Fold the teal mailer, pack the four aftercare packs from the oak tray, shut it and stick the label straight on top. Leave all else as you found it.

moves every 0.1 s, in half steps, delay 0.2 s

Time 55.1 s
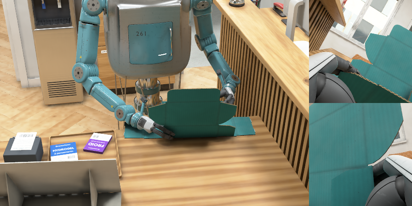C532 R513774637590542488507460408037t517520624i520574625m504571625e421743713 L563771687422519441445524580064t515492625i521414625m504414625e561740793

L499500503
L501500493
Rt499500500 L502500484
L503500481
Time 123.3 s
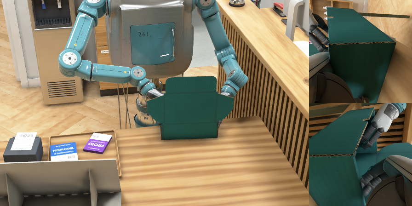C532 R509765645505574433599488494037t515522624i520574625m504574624e412714677 L561773648504572431599504510003t511459622i520441624m504440624e583743751

Rt502513498
Rt502511498i500495499
Rt501508499i501497499m500501500
R506502498501500502500
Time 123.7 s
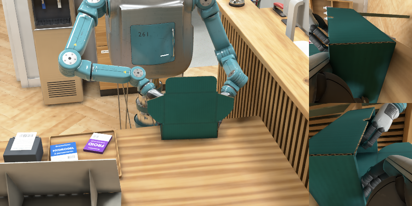C532 R509765645505575433599488493033t514523624i520571625m504571624e412714677 L561773648504572431599504510003t511459622i520441624m504440624e583743751

R503508497499498509500
R501512497500494515500t502513497i500492499m500498500
R500514496500494515500t502519495i499488497m500496499
R500512496500496511500t503518495m500496499
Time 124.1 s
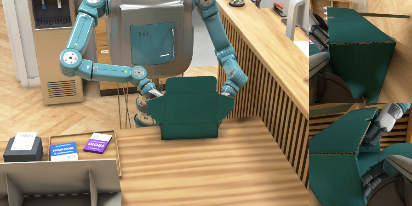C532 R508766645501574433600495495031t514525623i521570625m504572624e414712675 L561773648504572431599504510003t511459622i520441624m504440624e583743751

R501512497501494508500t503519495i500487497m500494499
R501510497502494506500t504518495
R503510497502494504500t504518495i500489497m500496499
R501512497502492504500t504519494i499488496m500496499
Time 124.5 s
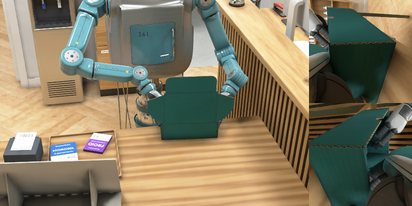C532 R506768645497574433600502499017t514532622i521564624m504565623e414710674 L561773648504572431599504510003t511459622i520441624m504440624e583743751

R498514496501492502500t504520494i499486496m500496500
R496514495501494497500t505521493i500485495m500496500
R498514494503500490500t505522492i500482494m500496499
R500514494504504488500t505523491i500480493m500494498
